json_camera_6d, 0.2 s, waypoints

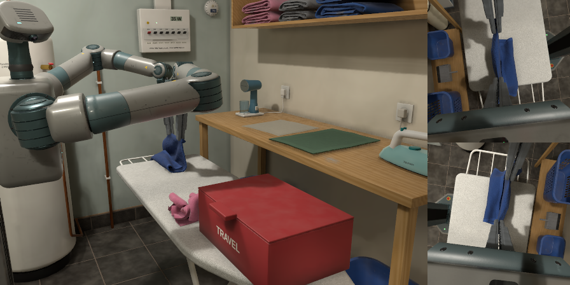R -129 -22 1479, -9 89 44, 89 -12 44, 4. L -185 -45 1616, 12 99 2, -89 12 -44, 4. Base. Camera 1369, -2 -97 -25
{"right": {"position": [-0.129, -0.022, 1.479], "rotation": [-0.447, -0.429, 0.785, 0.890, -0.122, 0.440], "gripper": 0.004}, "left": {"position": [-0.185, -0.045, 1.616], "rotation": [0.442, -0.036, -0.896, -0.888, 0.120, -0.443], "gripper": 0.004}, "base": [0.000, 0.000, 0.000]}

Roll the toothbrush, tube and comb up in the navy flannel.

{"right": {"position": [-0.139, -0.022, 1.474], "rotation": [-0.448, -0.429, 0.784, 0.889, -0.120, 0.442], "gripper": 0.000}, "left": {"position": [-0.193, -0.045, 1.611], "rotation": [0.443, -0.037, -0.896, -0.888, 0.117, -0.444], "gripper": 0.001}, "base": [0.000, 0.000, 0.000]}
